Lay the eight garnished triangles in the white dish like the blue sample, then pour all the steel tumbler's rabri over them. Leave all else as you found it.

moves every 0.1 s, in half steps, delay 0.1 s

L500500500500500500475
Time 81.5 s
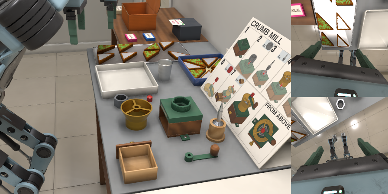C533 R451591472500600501498501400110e443553397 L470610550499600500498500400110e435568618

R499500488 L495508506
R500500468 L487522513500498500500
R498500441 L471544525500496500500
R499500417e464524428 L458566538500494500500
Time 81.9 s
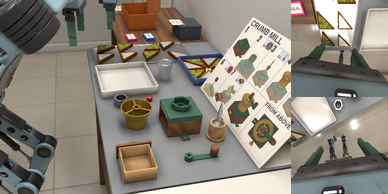C533 R450591467500600501498501400110e442554394 L468613552499600500499500400085e434569620

R499500399e451530416 L449580547500494500500
R498498389e441536413 L446582548500494500500
R497498383e437544417 L455568541502494500500
R497500381e432544424 L469548529
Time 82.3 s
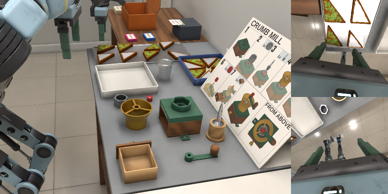C533 R450591445500600501498501400110e432561377 L457630562499600500504500400085e423579630

R499500385e433544434 L482528516500498500500
R498500393e435540447 L493510505
R500500413e448532462
R499500436e459522473
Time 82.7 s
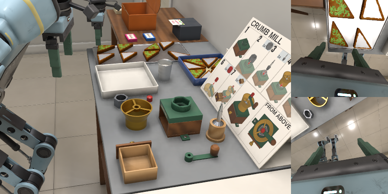C533 R449591421501600501498501400110e417571362 L453635565499600500505500400085e418583634

R500500462e473506487
hold
R500498498
R500500500
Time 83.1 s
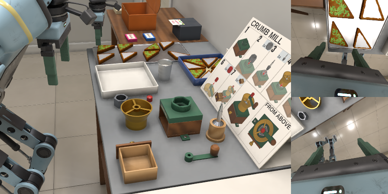C533 R449591415501600501498501400110e411573358 L453635565499600500505500400085e418583634

hold
L500512500
L502530502
L502542502
L500544500500500500495
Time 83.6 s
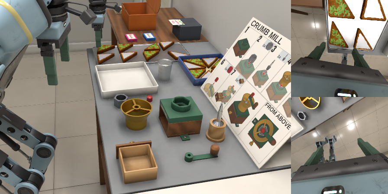C533 R449591414501600501498501400110e411573358 L454638565499600500505500400085e418584634

L500536500
L500524500500500500495
L500512500
L500504500500500500495
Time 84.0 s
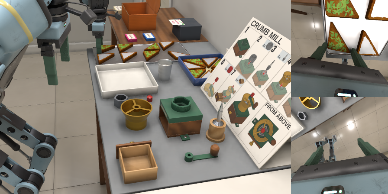C533 R449591414501600501498501400110e411573358 L454646565499600500505500400077e419587634

hold
L502500500500500500495
hold
L500500500500500500495
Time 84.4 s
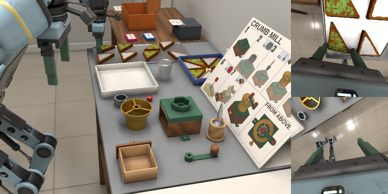C533 R449591414501600501498501400110e411573358 L454646565499600500505500400072e419587634

hold
L500500500500500500495
hold
L500500500500500500495
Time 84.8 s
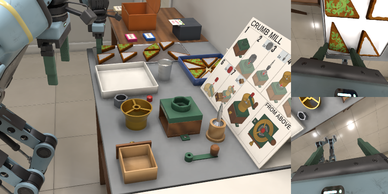C533 R449591415501600501498501400110e411573358 L454646565499600500505500400068e419587634

hold
L500500500500500500495
L500500500500500500504
hold
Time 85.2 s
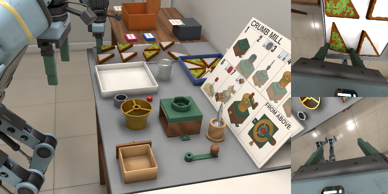C533 R449591415501600501498501400110e411573358 L454646565499600500505500400065e419587634

hold
L500494500
L500484500
L500468500
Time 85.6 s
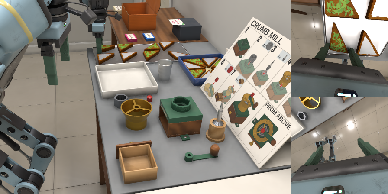C533 R449591415501600501498501400110e411573358 L454645565499600500505500400063e419587634

L498454500e496480500
L501446488e509470491
L506446468500498500500
L511460441500496500500
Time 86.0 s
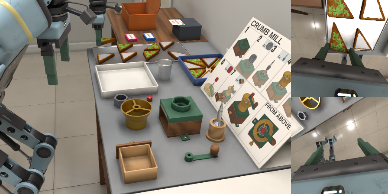C533 R449591415501600501498501400110e411573358 L454635563499600500505500400063e419583633

L515480417500494500500
L517492399500494500500e589462427
L520498390500494500500e590462413
L521500384498492500500e585468401
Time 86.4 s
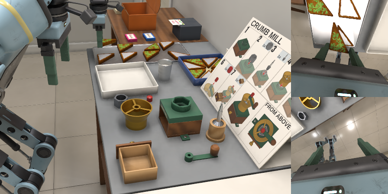C533 R449591415501600501498501400110e411573358 L457631545499600501509501400063e434575622

L521502382498492500500e578476396
L521500384498492500500e568484391
L521500384498492500500e559488386
L519500381498492498500e549490385
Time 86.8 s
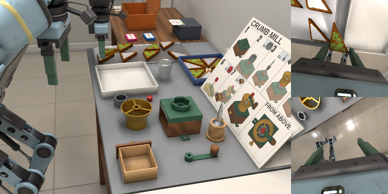C533 R449591415501600501498501400110e411573358 L462631519499600500516501401063e452569599

L521500384500492498500e539492386
L520502388500494500500e528494390
L520508394498494500500
L516510413498494500500
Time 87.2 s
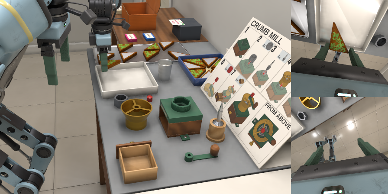C533 R449591414500600501498501400110e411573358 L466632494499600501521501402063e460568574

L513510437
L508506465498498498500
L504504486
hold
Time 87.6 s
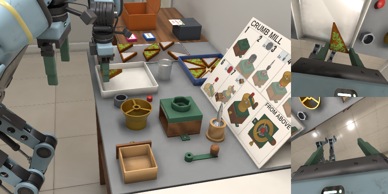C533 R449591414501600501498501400110e411573358 L468634482499600500524500403063e462569559

hold
hold
hold
L500520502502498502500
L498540504
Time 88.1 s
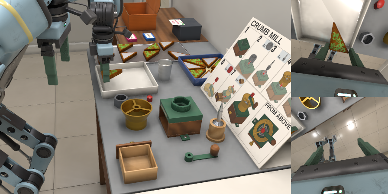C533 R449591414501600501498501400110e411573358 L468634482500600500524500403063e462570559

L498550502
L500546500e504516498
L500536500
L500520500
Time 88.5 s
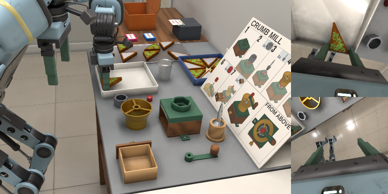C533 R449591415501600501498501400110e411573358 L467643483498600501524501403063e464574559

L500510500
hold
hold
hold
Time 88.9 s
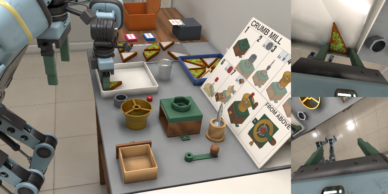C533 R449591415501600501498501400110e411573358 L467646483499600500524501403063e464575559

L500500500500500500513
hold
hold
hold
L500490500
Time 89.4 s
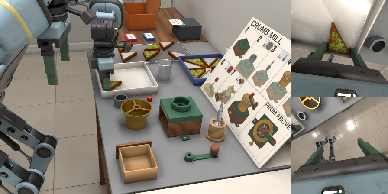C533 R449591415501600501498501400110e411573358 L467646483499600500524501403075e464575559

L500474500
L500460500
L500456500
L505464509500500500510
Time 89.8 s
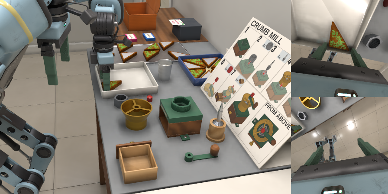C533 R449591415501600501498501400110e411573358 L467640483499600500524501403076e463573559

L515482528
L529494551
L542498575e495502568
L550500590e489502581
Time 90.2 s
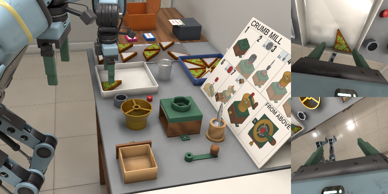C533 R449591414501600501498501400110e411573358 L472636491499600500524501403086e463572565

L555498601e484506587
L559498605500502500500e480510586
L561498607e477510580
L561500607e476514572
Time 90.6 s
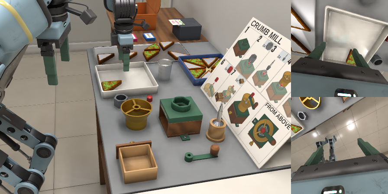C533 R449591415501600501498501400110e411573358 L484636513499600500523500403086e460573583

L559498605e475512564
L561498605e473512559
L561496605500502500500e474510551
L561500607e477508542
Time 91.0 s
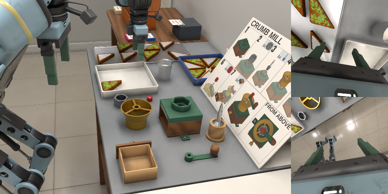C533 R449591415501600501498501400110e411573358 L497636536499600500523500403086e454576598

L559500607
L561498607502502498500
L559498605
L557496601
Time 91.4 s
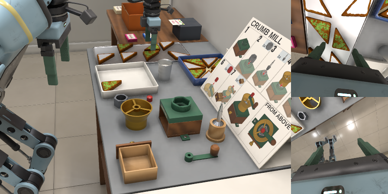C533 R449591415501600501498501400110e411573358 L511636559499600500522500402086e450578606

L554498596e498504504
L545500581
L536498558
L522498535
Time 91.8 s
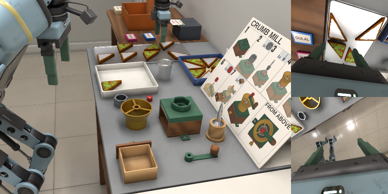C533 R449591415501600501498501400110e411573358 L521635578499600500522500402086e449580607

hold
L502500502
hold
hold
L498520496498502500500
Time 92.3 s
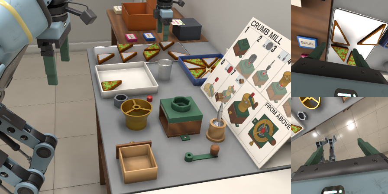C533 R449591414501600501498501400110e411573358 L523635581499600501522501402086e450581606

L497538492
L496548496
L498546498500500500495
L500536500
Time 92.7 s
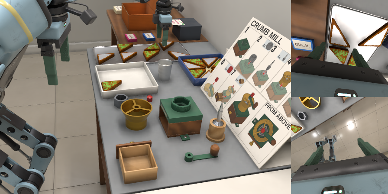C533 R449591415501600501498501400110e411573358 L523642580499600500521500402086e450584607

L500520500500498500495
L500508500
L500502500500500500495
hold
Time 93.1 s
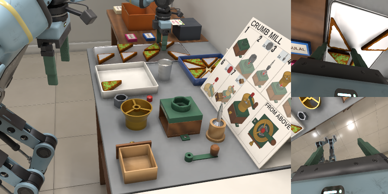C533 R449591415501600501498501400110e411573358 L523647580499600500522500402077e450586607

L500500498500500500495
hold
L500500500500500500495
hold
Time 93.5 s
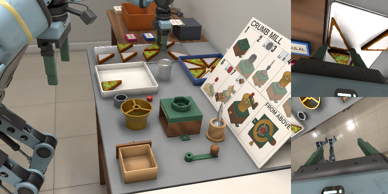C533 R449591415501600501498501400110e411573358 L523647580499600500521500402072e450586607

L500500500500500500495
hold
L500500500500500500495
hold
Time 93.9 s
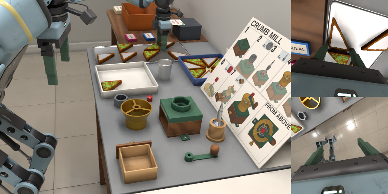C533 R449591415501600501498501400110e411573358 L523647580499600500521500402068e450586607

L500500500500500500495
L500498500
L500490500500500500495
L500478500e500484498
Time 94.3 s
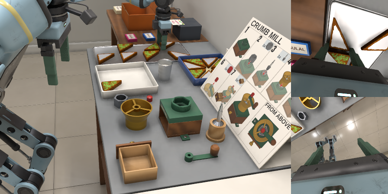C533 R449591415501600501498501400110e411573358 L523647580499600500521500402065e450586607

L500462500e498476496
L498450498500504500500
L490448485500516500500
L479450468500534500500
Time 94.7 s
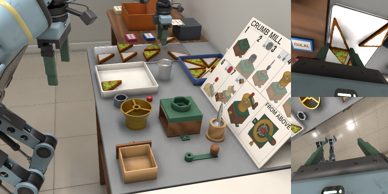C533 R449592414500600501498501400110e411573358 L522640580499600500520500402063e450582607

L464466448502556500500
L453478430502574500500e491484505
L447490418500586500500e496488502
L446498409500594500500e503494494
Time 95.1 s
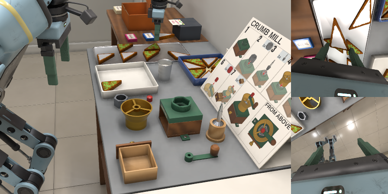C533 R449591415500600501498501400110e411573358 L515632569499600501481500402063e448578608

L446500406500596500500e507498489
L448502404500596500500e517496476
L452500402500596502500
L457500399500596502500
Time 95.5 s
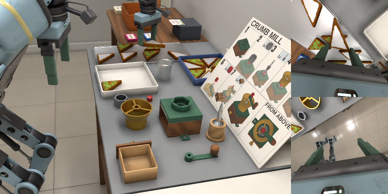C533 R449591415501600501498501400110e411573358 L504631549500600501422500438063e450577605

L463500399500596500500
L465500398500596500500e531498441
L469500396500596502500e532498431
L473500394500596502500e530498425
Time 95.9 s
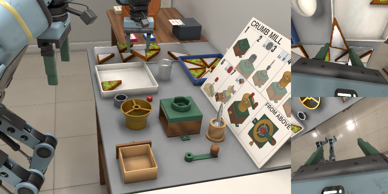C533 R449591415500600501498501400110e411573358 L495631527500600500400500505063e456578594

L478500393498596500500e529502419
L482502393498596500500e526506414
L485508402500590502500e522512414
L488510410500582500500e515510419
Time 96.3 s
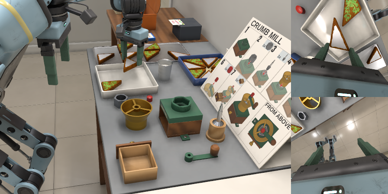C533 R449591415501600501498501400110e411573358 L490631504499600500429499570063e463578577

L490510428500564500500
L493510451500544500500
L497502475498524500500
hold
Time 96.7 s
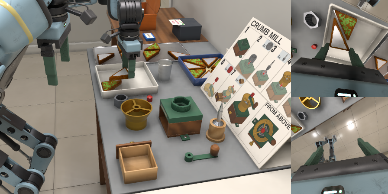C533 R449591414501600501498501400110e411574358 L487633488499600501470499595063e465580562

L500500500
hold
L500504500
L500520500
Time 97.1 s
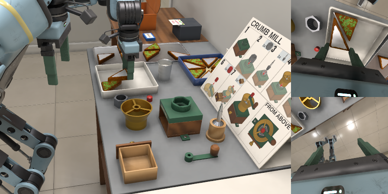C533 R449591415501600501498501400110e411574358 L487634487499600500474500597063e465581561

L500540498
L500550498
L500550500498500500500
L500536500
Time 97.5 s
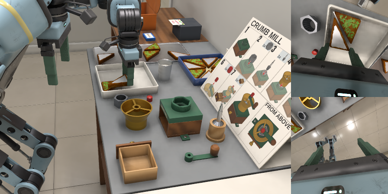C533 R449591415501600501498501400110e411574358 L487641487499600500474500596063e466585561

L500522500
L500510500
hold
hold
